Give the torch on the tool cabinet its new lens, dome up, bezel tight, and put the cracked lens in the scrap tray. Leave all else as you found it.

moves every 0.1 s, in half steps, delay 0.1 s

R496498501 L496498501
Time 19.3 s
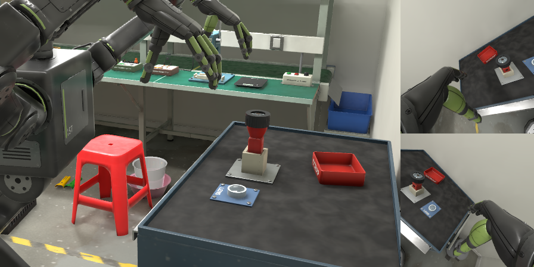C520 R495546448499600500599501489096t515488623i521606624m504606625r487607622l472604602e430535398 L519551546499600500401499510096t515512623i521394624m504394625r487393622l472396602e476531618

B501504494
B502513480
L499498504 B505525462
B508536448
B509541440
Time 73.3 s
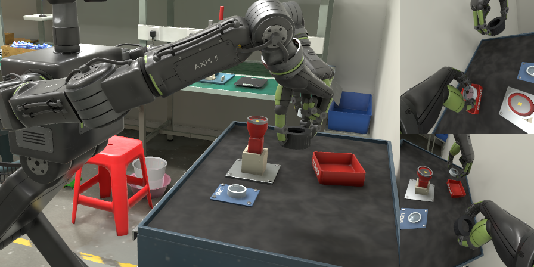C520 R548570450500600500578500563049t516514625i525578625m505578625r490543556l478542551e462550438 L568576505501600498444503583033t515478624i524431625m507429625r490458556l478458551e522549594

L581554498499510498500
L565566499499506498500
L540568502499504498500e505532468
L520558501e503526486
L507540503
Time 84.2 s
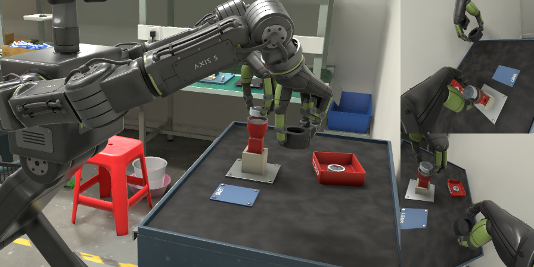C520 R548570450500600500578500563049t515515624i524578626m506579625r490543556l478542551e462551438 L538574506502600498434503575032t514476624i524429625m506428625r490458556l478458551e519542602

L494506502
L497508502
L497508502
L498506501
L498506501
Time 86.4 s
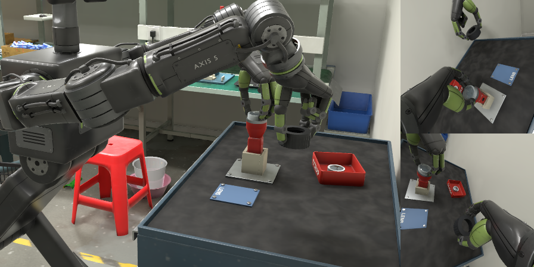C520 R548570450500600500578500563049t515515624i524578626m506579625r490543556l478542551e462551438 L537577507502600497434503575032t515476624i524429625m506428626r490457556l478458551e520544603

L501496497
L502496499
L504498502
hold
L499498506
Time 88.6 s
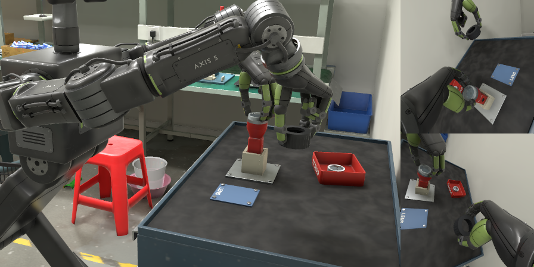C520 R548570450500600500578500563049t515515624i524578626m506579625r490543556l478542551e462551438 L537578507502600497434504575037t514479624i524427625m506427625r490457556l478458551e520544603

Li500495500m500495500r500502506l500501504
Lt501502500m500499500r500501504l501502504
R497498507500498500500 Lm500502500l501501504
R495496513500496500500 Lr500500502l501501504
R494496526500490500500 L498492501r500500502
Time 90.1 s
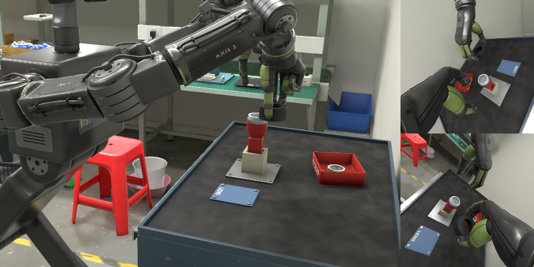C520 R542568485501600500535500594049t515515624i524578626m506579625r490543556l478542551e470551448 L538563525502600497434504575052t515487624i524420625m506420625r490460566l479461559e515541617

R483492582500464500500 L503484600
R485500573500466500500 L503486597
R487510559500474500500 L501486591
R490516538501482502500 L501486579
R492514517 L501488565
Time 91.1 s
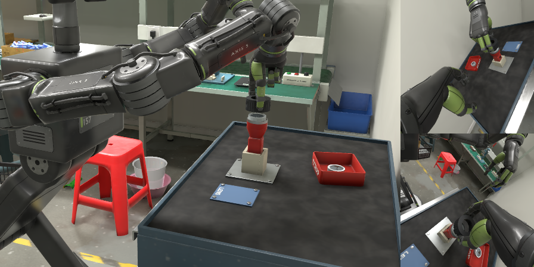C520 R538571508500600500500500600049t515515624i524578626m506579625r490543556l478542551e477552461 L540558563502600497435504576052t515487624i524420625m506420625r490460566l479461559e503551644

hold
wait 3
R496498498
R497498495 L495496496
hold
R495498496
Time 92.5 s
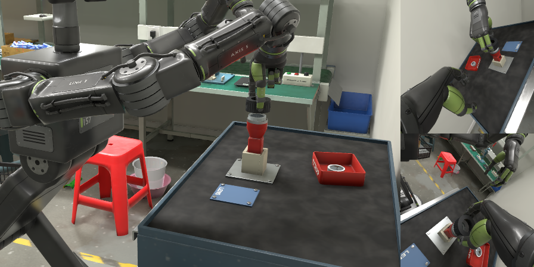C520 R538571508500600500500500600049t515515624i524578626m506579625r490543556l478542551e477552461 L540558563502600497435503575052t515487624i524420625m506420625r490460566l479461559e503550644

R496508498
R496508498
R497508499
R497508499
R496508498
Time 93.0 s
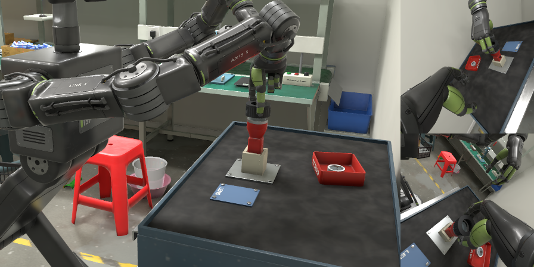C520 R538574508500600500500500600049t515515624i524578626m506579625r490543556l478542551e477554459 L540558563502600497435503575052t515487624i524420625m506420625r490460566l479461559e503550644

R496508498
R496508498
R497508499
R497508499
R497508499
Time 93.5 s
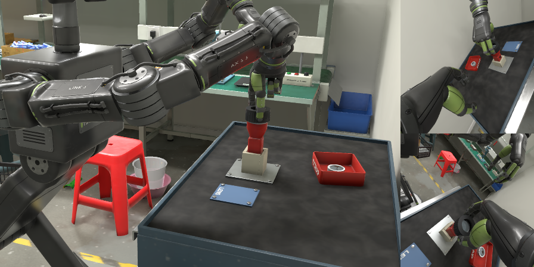C520 R538577508500600500500500600049t515515624i524578626m506579625r490543556l478542551e477556458 L540558563502600497434503575052t515487624i524420625m506420625r490460566l479461559e503550644

R496506498
R496504498
hold
R497498499
hold
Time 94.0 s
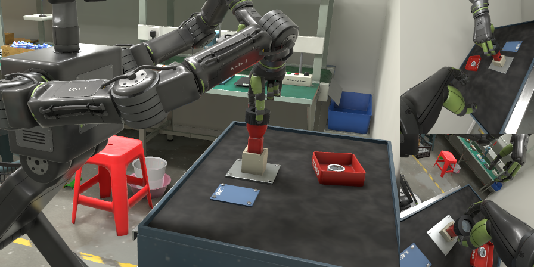C520 R538578508500600500500500600049t515515624i524578626m506579625r490543556l478542551e477557458 L540558563502600497434503575052t515487624i524420625m506420625r490460566l479461559e503550644

hold
hold
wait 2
R496498501500516500500
R496498501500534500500
R496500498499554498500
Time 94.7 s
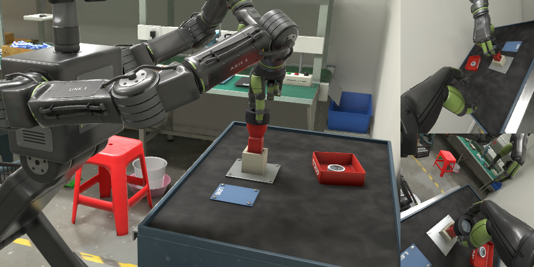C520 R538578508500600500504500600049t515515624i524578626m506579625r490543556l478542551e477557457 L540558563502600497434503575052t515487624i524420625m506420625r490460566l479461559e503550644

R496500498499570498500
R496500498501584497500e464486447
R497500499502594499500
R497500499502600499500
R497498499500602500500
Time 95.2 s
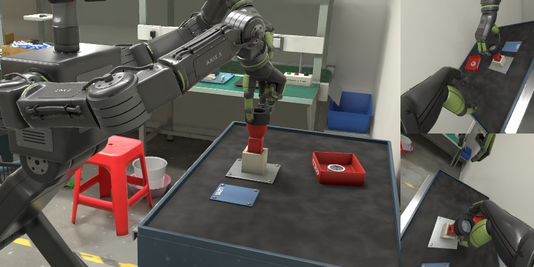C520 R538578508500600499565500576049t515515624i524578626m506579625r490543556l478542551e468555444 L540558563502600497435503575052t515487624i524420625m506420625r490460566l479461559e503550644

R497498499500602500500e490444514
R497498499502602499500
R497498499502602499500
R497496499502602499500
R497496499500602500500e527458578
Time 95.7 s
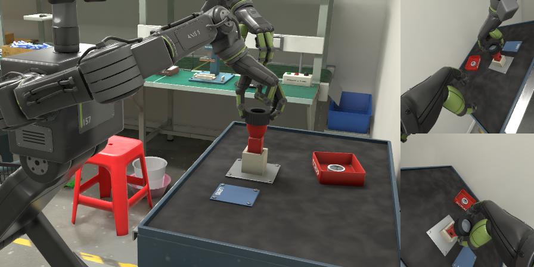C520 R538578508500600500600500493049t515515624i524578626m506579625r490543556l478542551e467542448 L540558563502600497435503575052t515487624i524420625m506420625r490460566l479461559e503551644

R497496499500602500500
R497496499500602500500e528474595
R497496499500602500500e521474602
R496494498500598500500
R496494501502586499500
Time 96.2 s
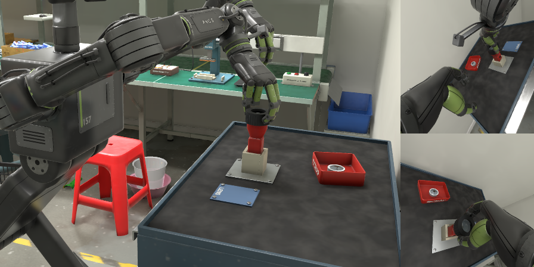C520 R538579508499600500554500416049t515515624i524578626m506579625r490543556l478542551e473534471 L540558563502600497434503575052t515487624i524420625m506420625r490460566l479461559e503550644

R496496501502552499500
R494496499500520500500
hold
Rt503518497
R497498499t502513498i499493499m500493498
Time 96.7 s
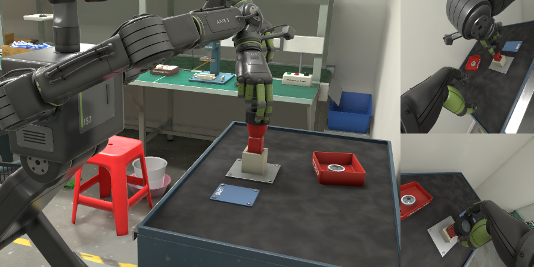C520 R538578508499600500515500401049t515515624i524578626m506579625r490543556l478542551e476535482 L540558563502600497435503575052t515487624i524420625m506420625r490460566l479461559e503550644

R497498499500498500500t500505500i500498500m500498500
R497498499500494500500t499499500i500501500m500501500
R497496499500480500500t499497500i500503500m500503500
R496496498500464500500t500495500i500505500m500505500e488486472
R498498497500434500500t499493500i500507500m500507500r500498504l500498504
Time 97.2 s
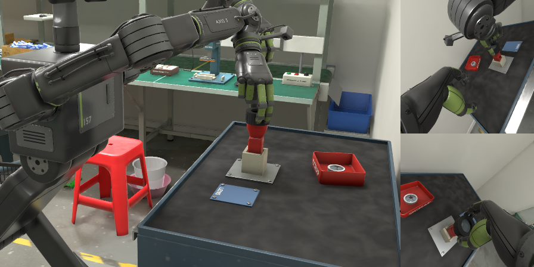C520 R538578508499600500522500402053t516513625i524580626m506581626r490543556l478542551e476535480 L540558563502600497434503575052t515487624i524420625m506420625r490460566l479461559e503550644

R496498498501406502500t500496500i500505500m500505500r500499504l500499503
R496498498501392502500i499502500m500502500r500498507l501498506e468500403
R496500498500390500500r500500504
R497500499500388500500r500500504l500500503
R497500499499388503500r500500502l500500502
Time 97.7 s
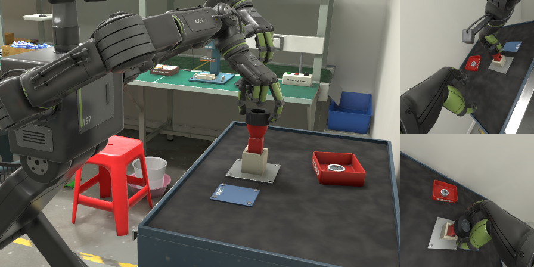C520 R538578508499600500586500450064t515507625i524586626m506587626r490541562l479539557e469534459 L540558563502600497435504575052t515487624i524420625m506420625r490460566l479461559e503550644

R497500499499390503500r500500502l500500502e481550433
R497500499500392500500
R497498499501396502500r500499501
R497500499501398502500r500499501
R499500498501398502500
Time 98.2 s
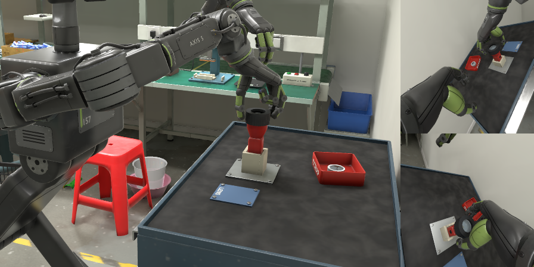C520 R537578508499600499589501546064t515507625i523586626m506586626r490541565l478539559e465547443 L540558563502600497434503575052t515487624i524420625m506420625r490460566l479461559e503550644

R497500499500394500500
R496498501500396500500
R496498501500398500500
R496498501500424500500
R496498501500464500500
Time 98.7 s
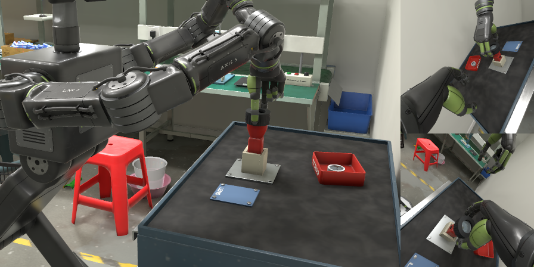C520 R538578508500600500516500599064t515507625i523586626m506586626r490540566l478539559e475557453 L540558563502600497434503575052t515487624i524420625m506420625r490460566l479461559e503550644

hold
hold
hold
hold
hold
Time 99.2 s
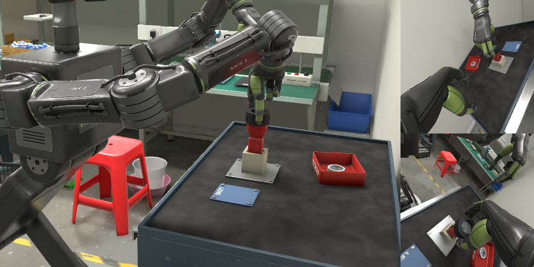C520 R537578508500600500500500600064t515507625i523586626m506586626r490540566l478539559e477557457 L540558563502600497435503576052t515487624i524420625m506420625r490460566l479461559e503550644

R500498500
hold
hold
Rt500501500m500499500
Rt500511500i500489500m500489500
R497500499499502498500t500505500i500499500m500498500
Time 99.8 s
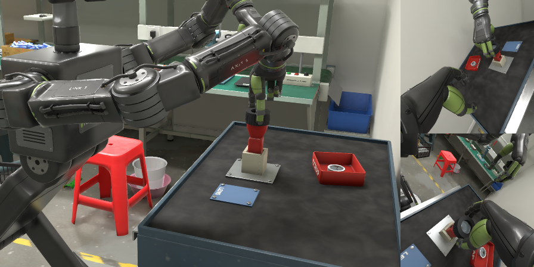C520 R538578508500600500500500600064t515507625i523586626m506586626r490540566l478539559e477557458 L540558563502600497434503575052t515487624i524420625m506420625r490460566l479461559e503550644

R497500499500504500500t500499500i500498500m500496500
R497498499500508500500t500500499i500498500m500498500
R497498499502516499500t500508499i500493499m500494499r500500499l501500499
R496498498502530499500t501516498i500491499m500492498r500500497l501500497
R497498495500562500500t501518498i500492499m500492498e470496448
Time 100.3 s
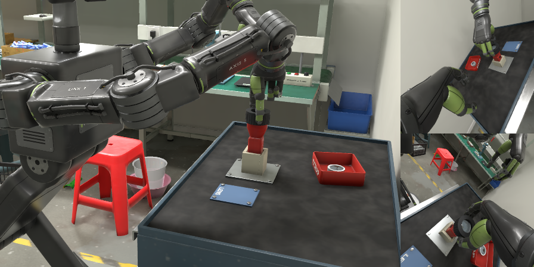C520 R538578508500600500507500600052t515512624i523579626m506579626r490540565l478539559e476557456 L540558563502600497435503575052t515487624i524420625m506420625r490460566l479461559e503550644

R498498497499592498500r500500497
R496498498501604497500t502518498i499491499m500490498r500500497l501500498
R497498499502604499500l501501498
R497498499502604499500r500500497l500500498e476450490
R498496501502604499500i499491499l500500498
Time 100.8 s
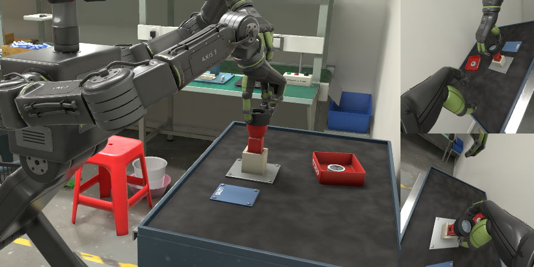C520 R538578508500600499575501567049t515513624i524578625m506578625r490540561l479540555e467553443 L540558563502600497435503576052t515487624i524420625m506420625r490460566l479461559e503550644

R497496499502604499500r500501497l500500498
R497496499502608499500e510442551
R497496499501612497500
R497496499501614497500m500491498r499501499l500501499
R497494499502616499500e534468600
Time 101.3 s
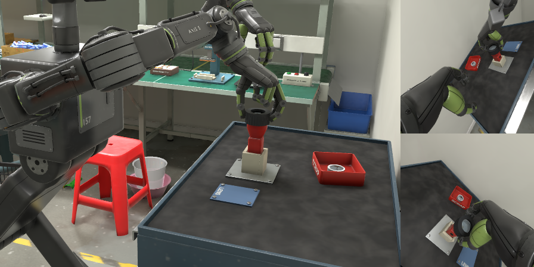C520 R538579508499600500597500476049t515513624i524577625m506578625r490541558l479540552e467538452 L540558563502600497434503575052t515487624i524420625m506420625r490460566l479461559e503550644

R497494499500614500500
R497494499500610500500t503518498r500501499l500501499
R496496501500604500500e531510602
R494496499500576500500
R496496501500534500500
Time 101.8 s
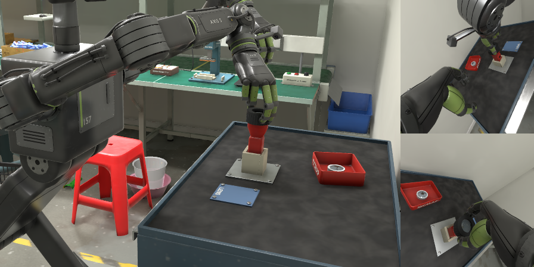C520 R538579508499600500530501405049t515513624i524577625m506578625r490542556l478542551e476535478 L540558563502600497434503575052t515487624i524420625m506420625r490460566l479461559e503550644

R494496499500508500500
hold
hold
hold
hold
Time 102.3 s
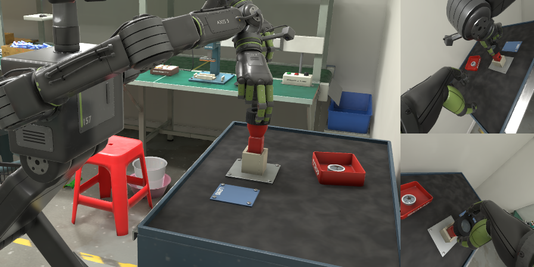C520 R538579508499600500515500401049t516513624i524578626m506577625r490542556l478542551e477536482 L540558563502600497435503576052t515487624i524420625m506420625r490460566l479461559e503550644

R497496499
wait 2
Rt501513498i499494499m500494498
R496496501500494500500t500504500i500498500m500498500
R496496501500482500500t500499500i500501500m500501500
R496496498500464500500t500496500i500503500m500503500
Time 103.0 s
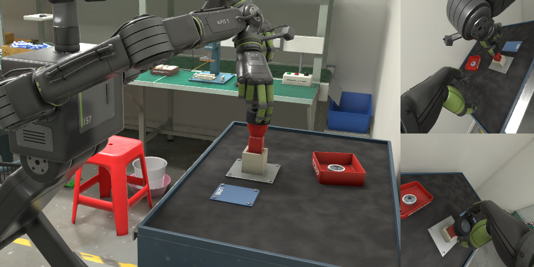C520 R538579508499600500517500401050t516513624i524578626m506578625r490542556l478542551e477536482 L540558563502600497434503575052t515487624i524420625m506420625r490460566l479461559e503550644

R496496498500434500500t500495500i500506500m500506500
R496498498500406500500t499494500i500507500m500508500r500498503l500500503e471488415
R496500498501392502500t499497500i500505500m500505500r500498506l500499504
R496498498501390502500t499499500i500502500r500499505l501498506
R497500499500388500500t500501500r500500503l500499503e470530409
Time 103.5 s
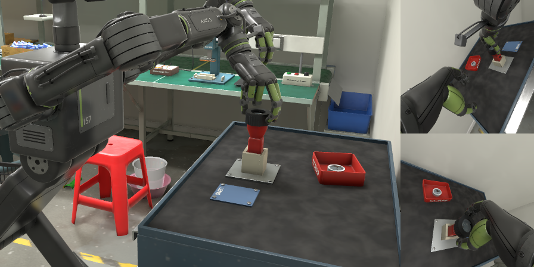C520 R538578508499600500575500433064t515507625i524586626m506586626r490541559l478541553e471534464 L540558563502600497435504575052t515487624i524420625m506420625r490460566l479461559e503550644

R497500499500390500500t500501500r500500502
R497500499501392502500r500500502l500500502
R497500499501394502500r500500502
R499500498501396502500r500500502
R499500498500398500500r500500502
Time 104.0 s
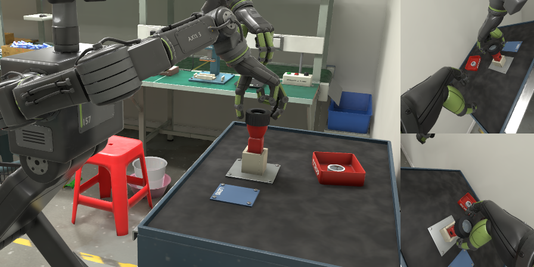C520 R538578508500600499596501528064t515507625i524586626m506586626r490540564l478540558e465545444 L540558563502600497434503575052t515487624i524420625m506420625r490460566l479461559e503550644

R497500499500398500500r500500502l501499501
R497500499498396501500
R497498499498394501500
R496498501500398500500
R496498501500424500500
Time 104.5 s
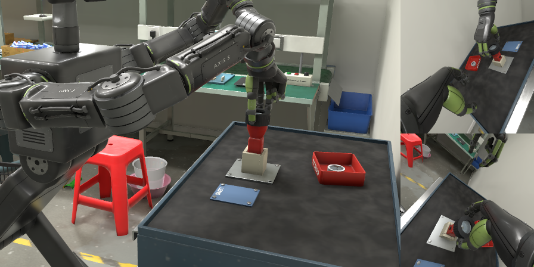C520 R538578508500600499534501594064t515508625i524586626m506586626r490540566l479539559e473557450 L540558563502600497434503575052t515487624i524420625m506420625r490460566l479461559e503550644

R494498499500464500500
hold
hold
hold
hold
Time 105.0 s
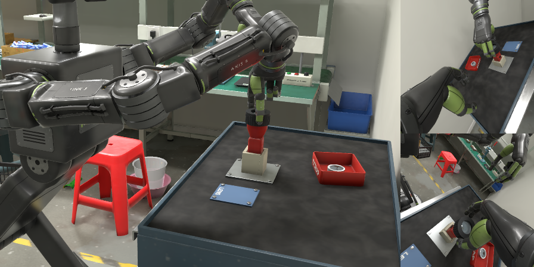C520 R537578508500600500500500600064t515507625i524586626m506586626r490540566l479539559e477557458 L540558563502600497435503575052t515487624i524420625m506420625r490460566l479461559e503550644

R500498500
R500500500
hold
hold
hold
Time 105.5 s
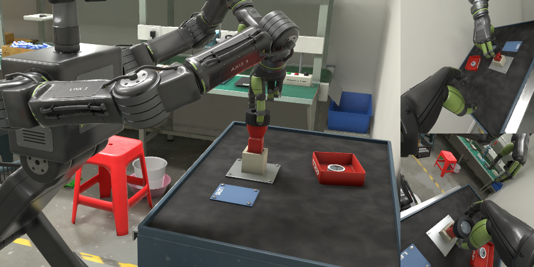C520 R538579508500600500500500600064t515507625i524586626m506586626r490540566l479539559e477557458 L540558563502600497434503575052t515487624i524420625m506420625r490460566l479461559e503550644

Rt500507500i500494500m500493500
R496498498500502500500t500502500i499500500m500499500
R496498498500506500500t500508500i499497500m500496500r500500499l500500499
R497498499500508500500t501514499i499494500m500493499r500500497l500500497
R497498499500516500500t501518498i500490499m500491498l501500497
R497498499501530497500i500493499r500500497
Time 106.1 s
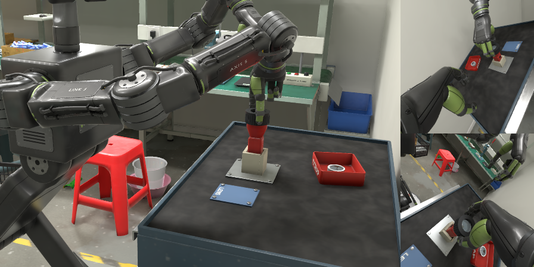C520 R538579508500600500503500600052t515514625i523582626m506581625r490540565l479539558e477558457 L540558563502600497435503575052t515487624i524420625m506420625r490460566l479461559e503550644

R497498499501562497500t501518497i500491499m499491498r500500497l501501498e471496447
R497498499502592499500l500500498
R496498498502604499500r500500497l500500498
R497498499502604499500i499492499r500500497l500500498
R498496501502604499500t502517497l500501498e475448488
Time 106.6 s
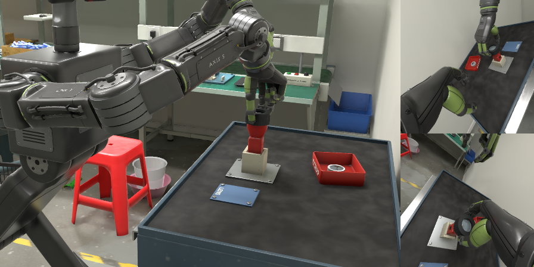C520 R538579508500600499561501579049t514515624i524580625m506579625r490540561l479539555e469555445 L540558563502600497435503575052t515487624i524420625m506420625r490460566l479461559e503550644

R497496499502602499500r500501497l500501498
R497496499502604499500
R498496501502608499500
R498496501501612497500t503518497r499501499l500501499e520446571
R499494498501614497500
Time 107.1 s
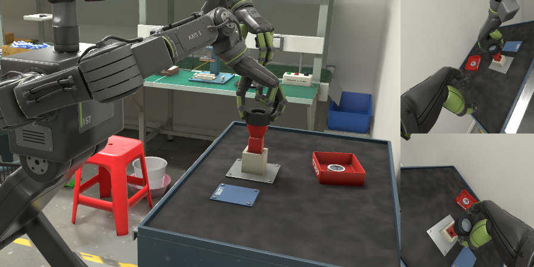C520 R538579508499600500600501496049t514515624i524580625m506579625r490541557l479541552e467542448 L540558563502600497434503575052t515487624i524420625m506420625r490460566l479461559e503550644

R499494498501614497500
R497494499502614499500m500492499r500502499e532476604
R496494498500612500500
R496494498500604500500e527504603
R496496498500576500500
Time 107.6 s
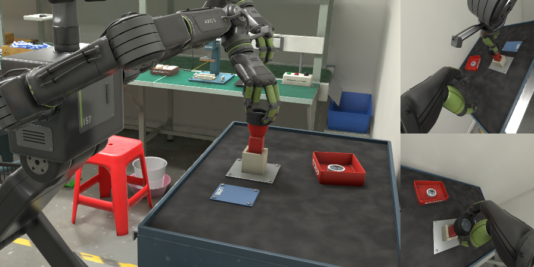C520 R538579508500600500548500412049t515515624i523580625m506579625r490543556l478542551e474534473 L540558563502600497435503575052t515487624i524420625m506420625r490460566l479461559e503550644

R494496499500536500500
hold
hold
hold
hold
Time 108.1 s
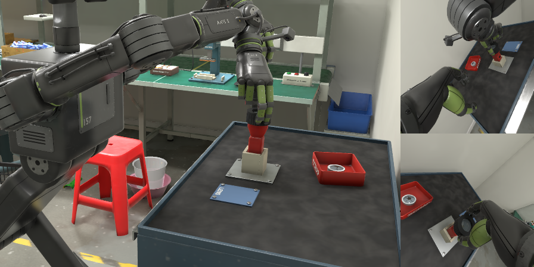C520 R538579508499600500515500401049t515515624i523580625m506579625r490543556l478542551e477535482 L540558563502600497435503575052t515487624i524420625m506420625r490460566l479461559e503550644

hold
R496496501
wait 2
Rt501517497
R497496499500498500500t500508499i499496500m500496499
R497496499500494500500t500499500i500501500m500501500
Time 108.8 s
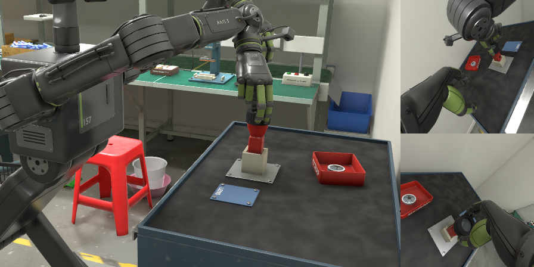C520 R538579508499600500515500401049t516515624i523580625m506579625r490543556l478542551e477535482 L540558563502600497434503575052t515487624i524420625m506420625r490460566l479461559e503550644

R496496498500482500500t500498500i500502500m500502500
R496496498500464500500t500496500i500504500m500504500
R496496498502434499500t500493500i500506500m500506500r500498502l500499501
R496498498500406500500i500504500m500506500r500499504l501497503e473488414
R496500498500390500500t500497500i500501500m500503500r500498507l501498505
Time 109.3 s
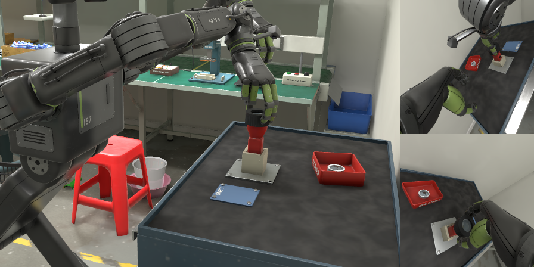C520 R538578508499600500551500414061t516509624i523586626m506585625r490542557l478541552e474534475 L540558563502600497435504575052t515487624i524420625m506420625r490460566l479461559e503550644

R496500498501388502500l500499503
R497502499499388503500r500500504l500500502e470530409
R497500499498390501500m500499500r500500502l500500502
R497500499501392502500r500500502
R497500499501394502500r500500502
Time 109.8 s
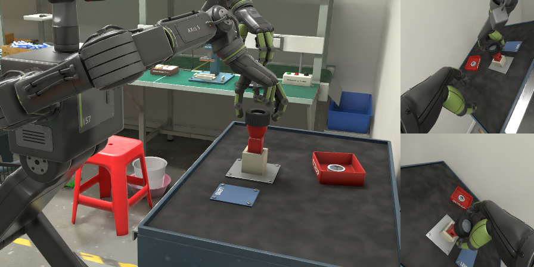C520 R537578508500600498600500499063t516508624i523586626m506586625r490541564l478539557e466538450 L540558563502600497434503575052t515487624i524420625m506420625r490460566l479461559e503550644

R499500498501396502500r500500502l501500502
R499500498501398502500r500499501
R497500499500398500500
R497500499500396500500l500500501
R497498499500396500500
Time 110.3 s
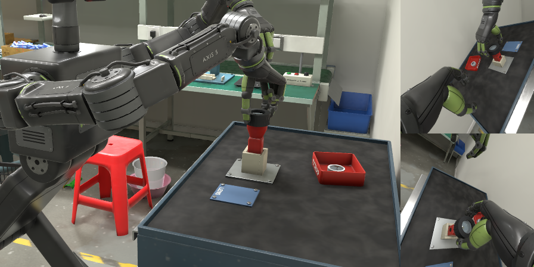C520 R538578508500600499559501581063t516508624i523586626m506586625r490540566l479539559e468554444 L540558563502600497434503575052t515487624i524420625m506420625r490460566l479461559e503550644

R497498499500398500500
R496498501500424500500
R496498501500464500500
hold
Rt499500500
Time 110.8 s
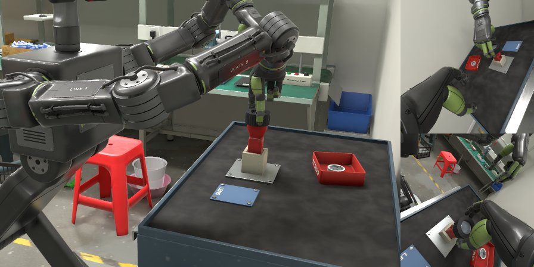C520 R538579509500600500499500600063t516508624i523586626m506586625r490540566l479539559e477557458 L540558563502600497434503575052t515487624i524420625m506420625r490460566l479461559e503550644

hold
hold
hold
R499500498
hold
